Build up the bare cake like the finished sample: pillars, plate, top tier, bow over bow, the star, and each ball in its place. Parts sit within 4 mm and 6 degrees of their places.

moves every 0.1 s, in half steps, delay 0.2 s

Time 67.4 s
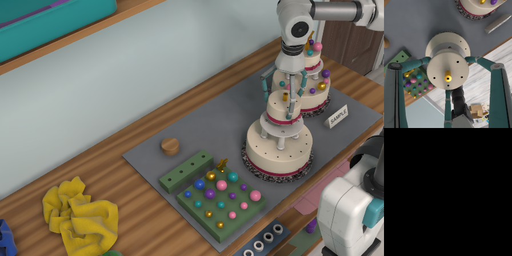C545 R564730494500600499589499455099t500444699i549528699m452528699e649671513

R499520497
R499520497
R499520497
R500524496
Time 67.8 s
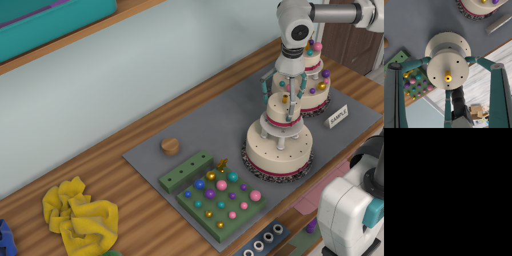C545 R564732494500600500590500456099t500444699i549528699m452528699e650673513

R500524496
R499520497
hold
hold
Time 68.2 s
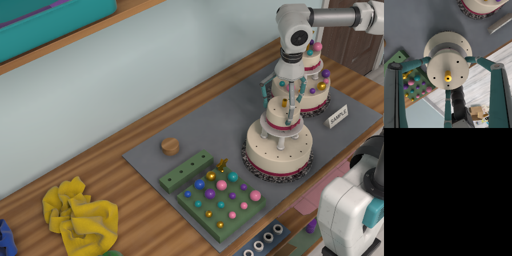C545 R564737494500600500590500456099t500444699i549528699m452528699e650674514

hold
R500498496
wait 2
Rt500505500i493496500m506496500
Rt500501500i500501500m499500500
Rt500499500i501501500m499501500
Rt500498500i501501500m499501500
Rt500498500i502500500m499501500
R499498497t500497500i502501500m498501500
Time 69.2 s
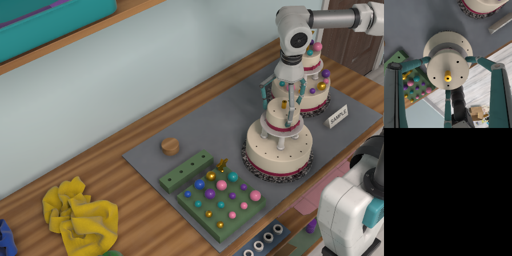C545 R564737494500600500590500456104t500441699i550529699m450529699e650675514

Rt500494500i506503500m494503500
Rt500495500i505503500
Ri503502500
hold
hold
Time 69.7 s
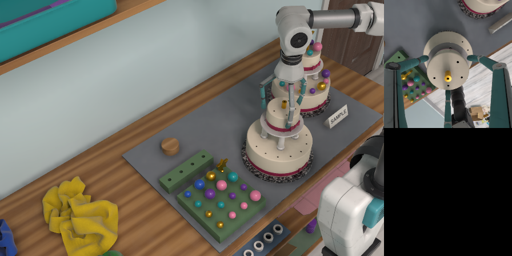C545 R564737494500600500590500456115t500436699i556532699m445532699e650675514

hold
R499486497
R500474496
R500458496
R498448496
R489448498500502500500e494478494
R475454499500504500500t500504500i497499500m503499500
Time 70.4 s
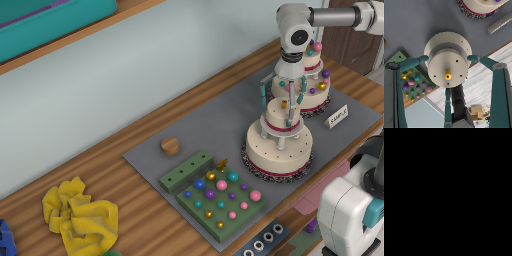C545 R564734494500600500590500456115t500436699i556532699m445532699e650673514

R453464500500508500500t500505500i494497500m506497500
R434472497500510500500t500516500i481489500m519489500
R424480493500514500500t500504500i497498500m503498500
R421488487500516500500t500505500i497498500m503498500
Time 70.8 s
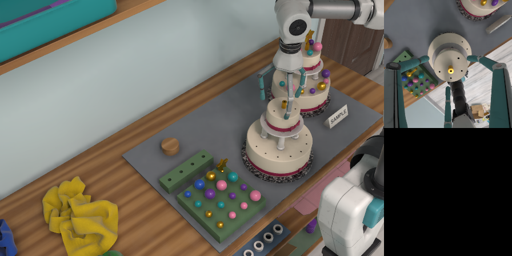C545 R560727495500600500589500454106t500440699i551530699m449530699e644669513

R425496480502518501500t500502500i498499500m502499500
R430504473502518501500t500513499i483490498m517490498
R433512468502518501500t500502500i499499500m501499500e438484495
R433520464500518500500t500504500i499500500m501500500
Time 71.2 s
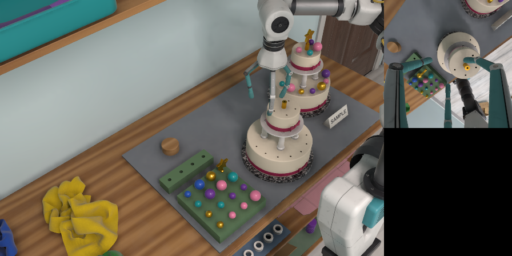C545 R548725493500600500584500446087t500449699i543525699m457525699e631665513

R435528460500518500500t500505501i499499501m501499501
R437536457500518500500t500512500i492495500m508495500
R439544453500518500500t500512500i490494500m510494500
R441552450502518501500t500512500i490494500m510494500
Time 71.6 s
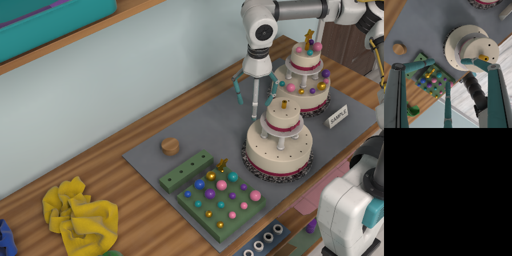C545 R537729488500600500578500438072t500458699i537521699m463521699e620663512

R441560447502518501500t500512500i490494500m510494500
R440568445501518503500t500507499i491495498m509495498
R438578441499518502500t500520494i474485491m526485491
R438586441499516502500t500503500i498499500m502499500e422526490
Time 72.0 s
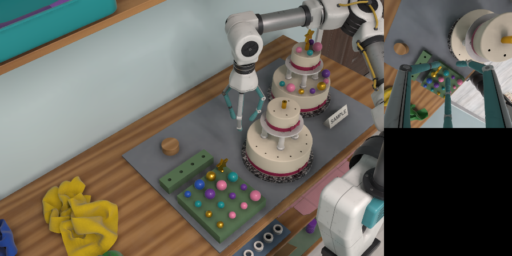C545 R528737481501600500572500430041t500474699i524514699m476513699e609665511

R444586447500512500500t500499501i501501502m499501502e429524489
R454580456t500493504i510506505m490506505
R470564468t500499501
R482550480
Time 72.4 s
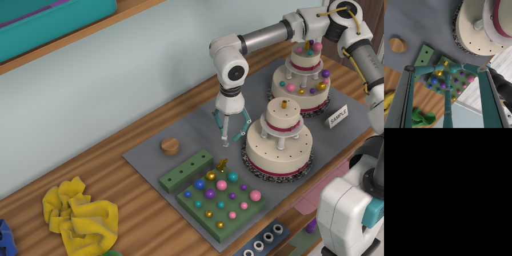C545 R518751472501600500566500425027t500479698i517510698m483510698e596668509

R493530489
hold
R499504497
R499500497
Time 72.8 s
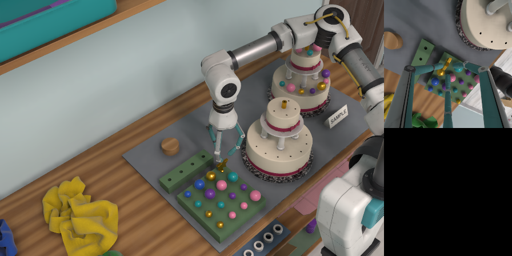C545 R515759469500600500565500424030t500479699i519511699m482511699e592671509

hold
hold
R499506497
R499516497
R499528497
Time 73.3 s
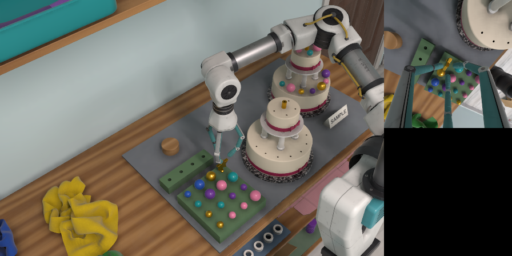C545 R515760469500600500565500424030t500479699i519511699m482511699e592671509

R499534497
R500536496
R500536496
R500530496
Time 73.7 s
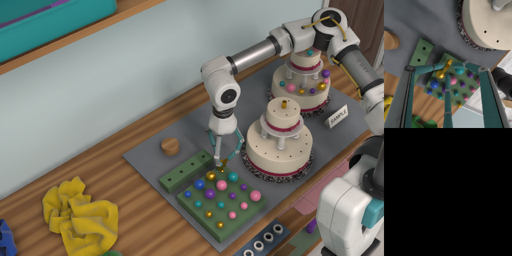C545 R515765469500600500565500424030t500479699i519511699m482511699e591674510

R499522497
R499512497
hold
hold
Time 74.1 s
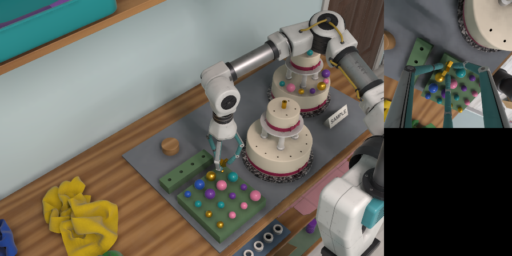C545 R515769469500600500565500424030t500479699i519511699m482511699e591676510

Rt500502500i498499500m502499500
Rt500504500i496498500m504498500
Rt500504500
Rt500504500i496498500m504498500
Rt500504500i496498500m504498500
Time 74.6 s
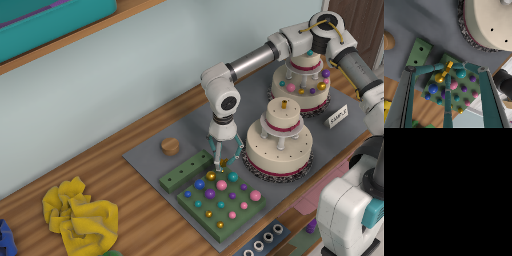C545 R515769469500600500565500424024t500482699i516509699m484509699e591676510

Rt500504500i496498500m504498500
Rt500504500i496497500m504498500
Rt500499500i496497500m504497500
Rt500501500i499499500m500499500
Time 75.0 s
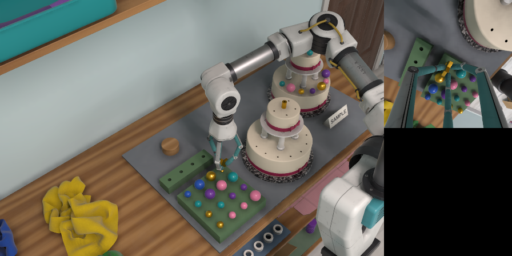C545 R515769469500600500565500424015t500486699i512507700m488507700e591676510

Rt500506498i494496497m506496497
Rt500513496i490493495m511493495
Rt500515495i484490493m516490493
Rt500514495i487490494m513490494
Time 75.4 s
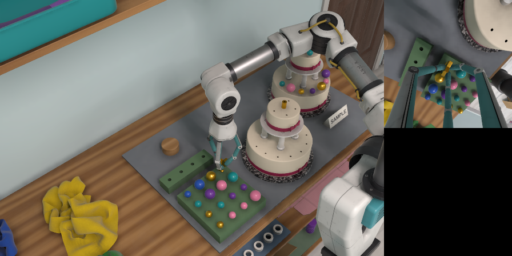C545 R515769469500600500565500424010t500487699i508506699m492506699e591676510

Rt500515495m510490495
Ri490490495
Rt500514495m509489495
hold
hold
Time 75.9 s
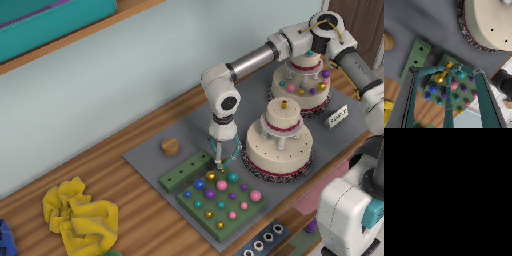C545 R515769469500600500565500424005t500488699i505505698m495506698e591676510

R499486497i488491494m512491494
R499472497
R499450497
R503432499
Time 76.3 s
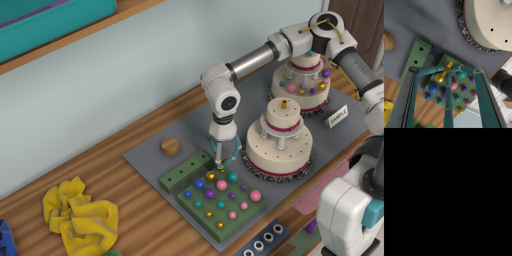C545 R515769469500600500565500424005t500488699i505506698m495506698e591675510

R512416503
R529406511
R549396520e570456508
R568390530502502501500e593452510
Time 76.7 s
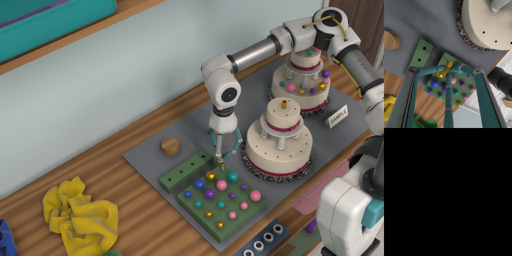C545 R515758470500600500565500424005t500488699i505506698m495506698e595670510

R581384536e605452508
R589384538502500501500
R593384540502500501500
R593386540
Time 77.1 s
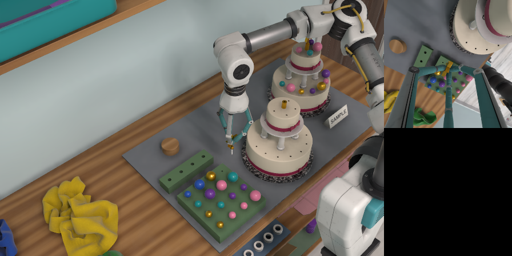C545 R526741475499600501565501424005t500488699i505506698m495506698e610662511

R593386543503500502500
R596388542
R598394543
R599404544503500499500e605496489
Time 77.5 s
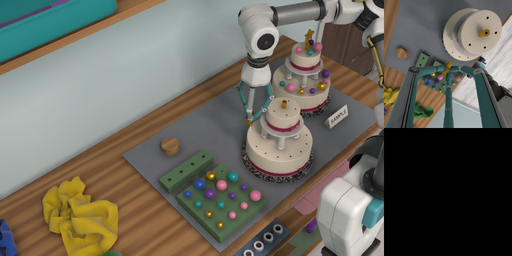C545 R541723482497600502565503424005t500488699i505506698m495506698e628659511

R595422544e599502488
R586444539503500499500
R569470528
R549492520
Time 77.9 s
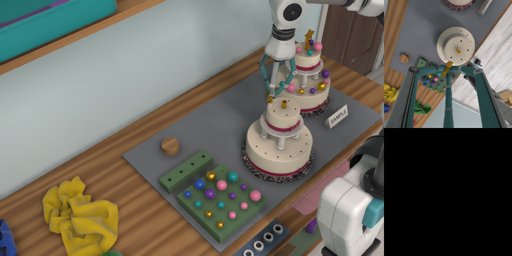C545 R557708490497600503565505424005t500488699i505506698m495506698e643659509

R529502511
R512502503
hold
hold
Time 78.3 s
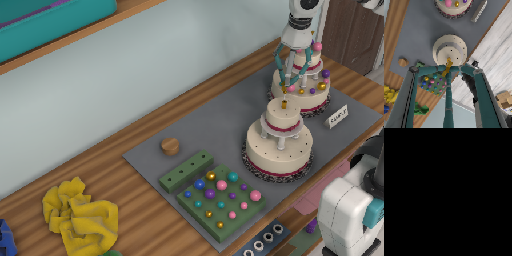C545 R565707493497600503565505424005t500488699i505506698m495506698e649661508

R498504496502500501500
R498508496502502501500
R498514496
R499514497
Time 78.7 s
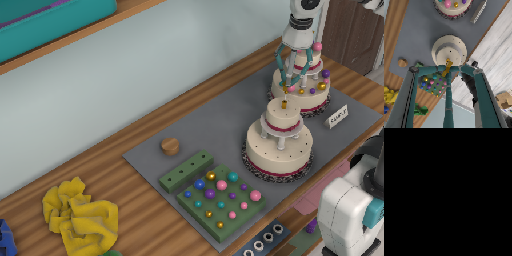C545 R565707494497600504565505424005t500488699i505506698m495506698e649661509

R499514497
R499512497
R499508497
hold
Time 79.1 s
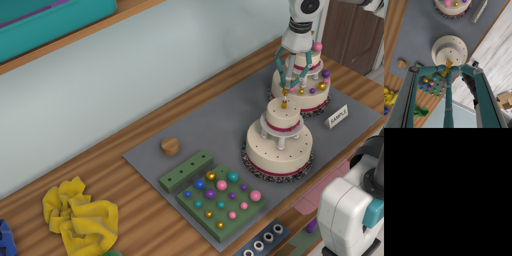C545 R565710494497600504564505423005t500488699i505506698m495506698e650662509

hold
hold
R500512496
R500524496
R499532497
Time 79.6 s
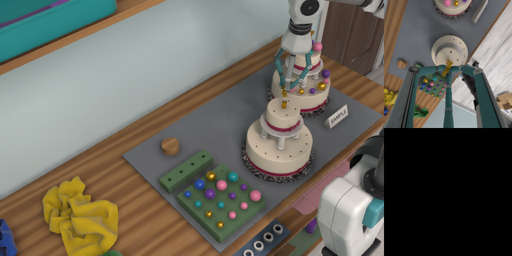C545 R565711494497600504564505423005t500488699i505506698m495506698e650663509

R499528497t500510497i491492496m508492496
R499518497t500503499i497497499m503497499
Rt500499500i501500500m499500500
R500502496t500499500i501501500m499501500
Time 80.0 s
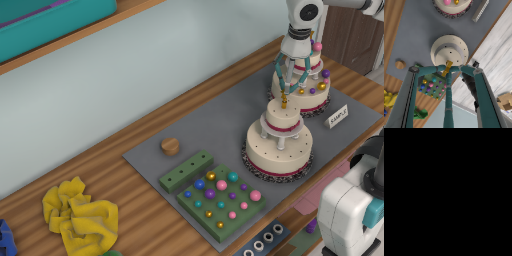C545 R565716494497600504564505423005t500488699i505506698m495506698e650665510

Rt500499500i502501500m498501500
Rt500498500i502501500m498501500
Rt500495499i507503500m493503500
Rt500495500i508503501m492503501
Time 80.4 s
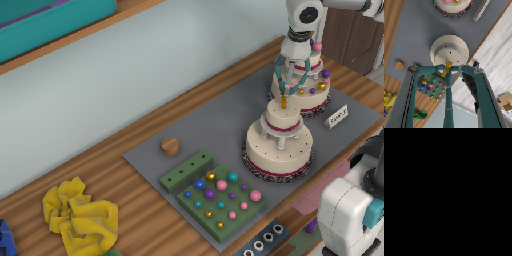C545 R565716494497600504564505424010t500485699i507507698m494507698e651665510

Rt500498500i507502501m493502501
Rm496500501
Ri502500501
Rm498500501
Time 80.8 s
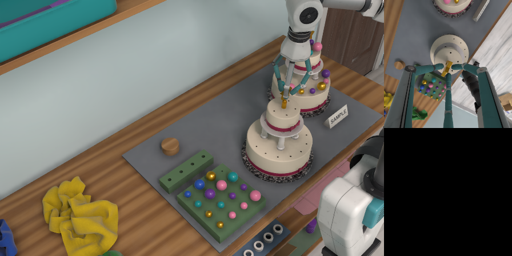C545 R565717494497600504564505423024t500481699i515510699m485510699e651665510

Ri501500500
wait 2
R499486497
R499472497
R499456497
R499446494e501480491
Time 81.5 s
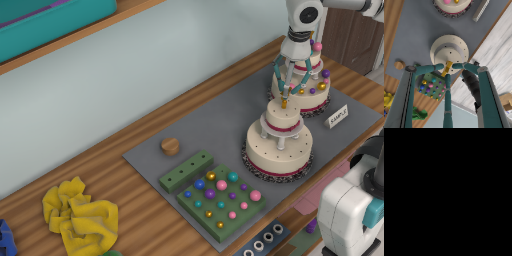C545 R565715494497600504564505423025t500481699i516510699m483510700e650664510

R496452488
R490464478
R482486461
R472506446
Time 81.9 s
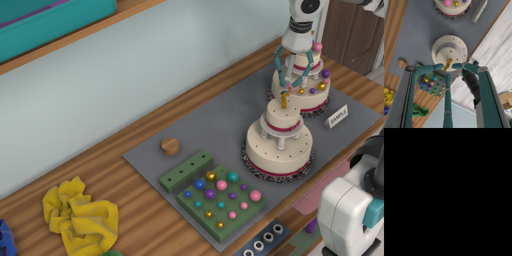C545 R564708493496600504564505424025t500481699i516510699m483510700e649661509

R462528428499498502500
R452544417t500499501i501500501
R443560406496498502500e439490505
R434568401t500499500i501500500e425488503
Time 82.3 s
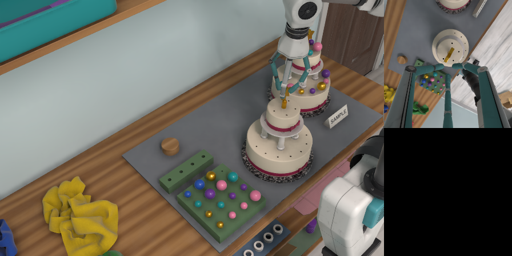C545 R559711483496600504565506424026t500481699i517510699m483510700e643658509

R431576399e415488502
R428580400496498502500e404494500
R428580400
R428580400m499501500
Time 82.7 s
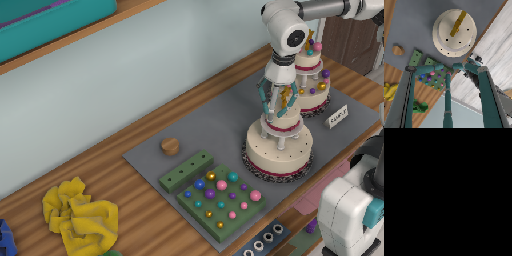C545 R548723468496600503565505424027t500480699i517510699m483510700e628655509

R430580401
R430582401496500502500
R430582401
R430582401496498502500e381514469
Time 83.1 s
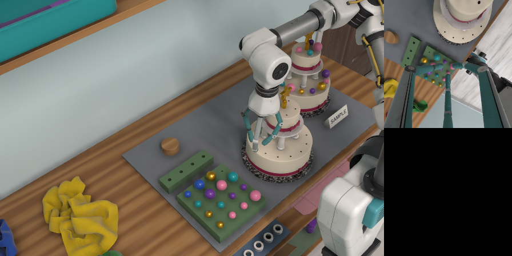C545 R536736453495600502566504425028t500480699i517510699m482510700e608655506

R431580399496498502500e380514459
R429578398498498503500t500499500i501501500
R431578399498498503500
R431576402
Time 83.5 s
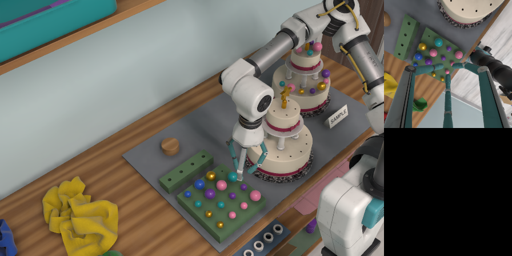C545 R525749437495600500566504425028t500480699i518510699m482510700e588657500

R436570409
R444562419498500503500
R459552437
R472540454
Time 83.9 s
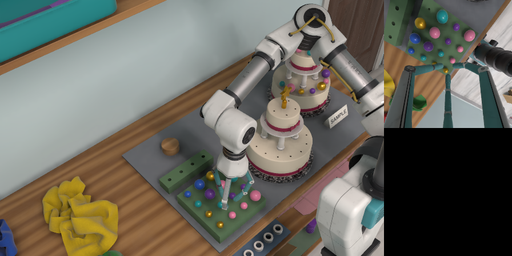C545 R514761422494600499566504425029t500479699i518511699m482510700e569661490

R485526474
hold
R499504494
hold
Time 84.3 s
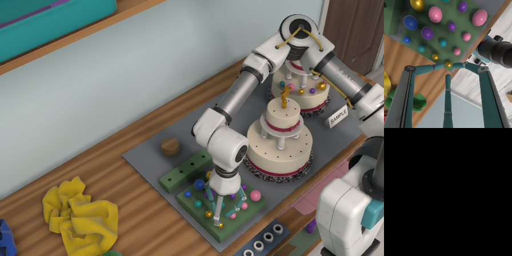C545 R510766417493600499566504425029t500479699i518511699m482510700e564664487

hold
R499512497
R499524497
R499538497
R498542496
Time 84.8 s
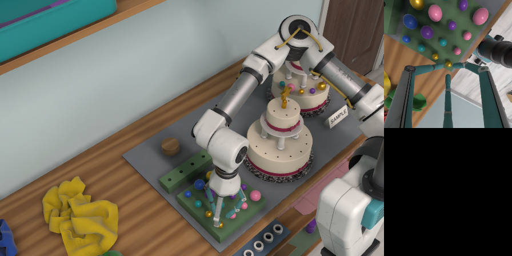C545 R510767417493600499566504425029t500479699i518511699m482510700e563665487

R499540497
R500532496
R499520497500500500500
hold
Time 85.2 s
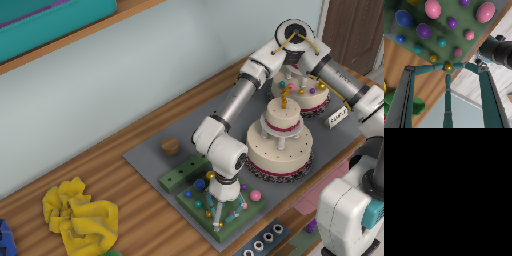C545 R510774417493600499566504425029t500479699i518511699m482510700e561668486

hold
Rt500502500i498499500m503498500
Rt500505500i496497500m505497500
hold
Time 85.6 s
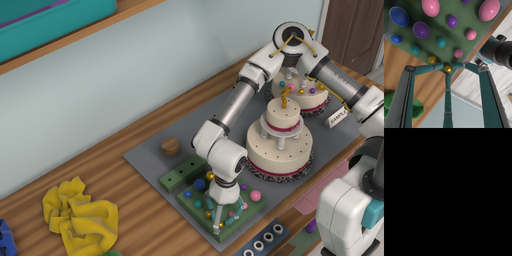C545 R510776417493600498566504425029t500479699i518511699m482510700e561669486

Rt500505500i496498500m505497500
Rt500505500i496498500m505497500
Rt500505500i496498500m501499500
Rt500503499i496497499m505497498
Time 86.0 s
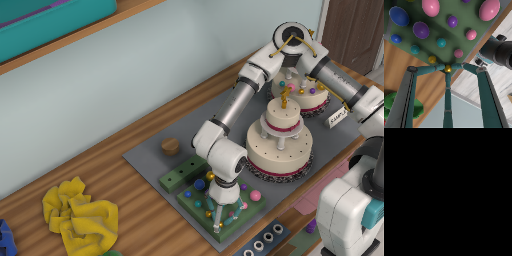C545 R510776417493600498566504425018t500485700i514508700m488507700e561669486

Rt500503498i494496497m507496496
Rm507496497
Ri495497498
Rm505497499
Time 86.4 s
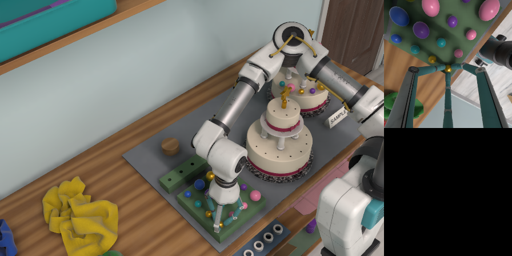C545 R510776417493600498566504425016t500485699i513507699m489507699e561669486

hold
hold
R501486498
R501474498
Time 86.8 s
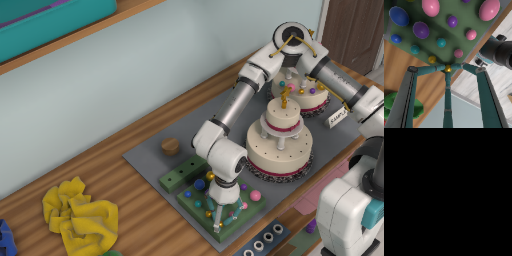C545 R510776417493600498566504425016t500485699i513507699m488507700e561669486

R499456497
R501444498
R503440502
R510442511
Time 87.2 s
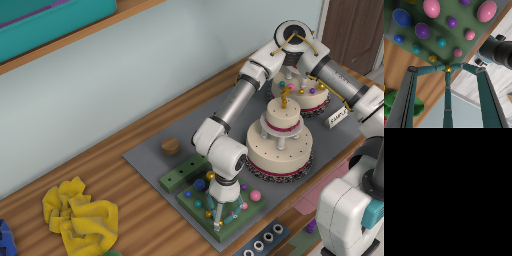C545 R510772417493600498566504425016t500485699i513507699m488507700e562666487

R522444525500498500500
R535440543
R550434561501496498500
R562428575501494498500e602472560
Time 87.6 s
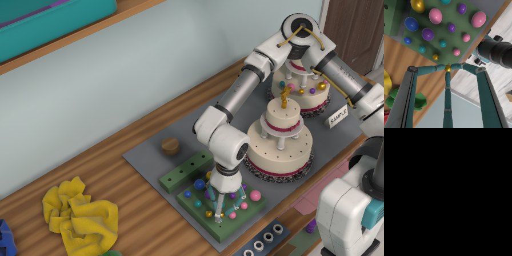C545 R512762419493600498567504426016t500485699i513507699m488507700e569662490

R568424584501492498500e617474565
R573422592501492498500e627480564
R575420593501492498500e634488561
R576420594501492498500e636494553
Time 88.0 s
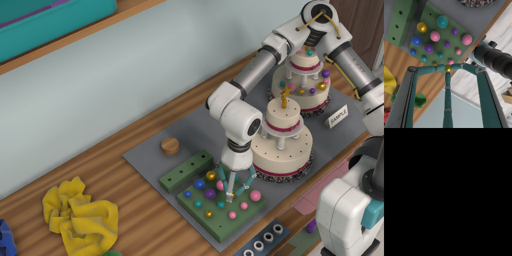C545 R522751432493600498569504428016t500485699i513507699m488507700e586658500

R576418594501492498500e639498545
R577420592501492498500
R580420591501492498500
R584424589501492498500
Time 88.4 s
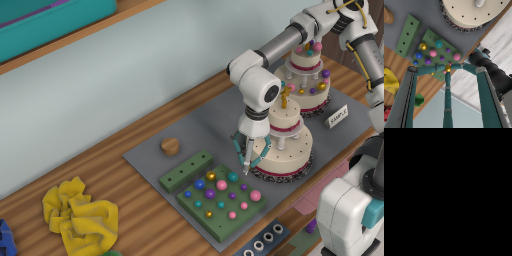C545 R534739447493600498572504431016t500485699i513507699m488507700e608657508

R589426588501490498500
R593430585501490498500
R600436582501490498500e638530505
R604444580501492498500e637536499
